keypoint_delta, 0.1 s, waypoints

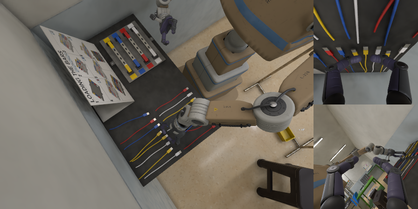R 62 652 478, 11 -43 -89, -45 78 -44, 35, tips 0 -26 146, 0 26 147. L 47 836 52, -36 89 -27, 61 0 -79, 18, tips 0 18 130, 0 -17 130. Base. Camera 860, 0 97 25, 100 0 0

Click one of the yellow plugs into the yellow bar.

R499499501504499501499505498t500500500i500500500 L500521498499499497495499506t500500500i500500500 B500500499
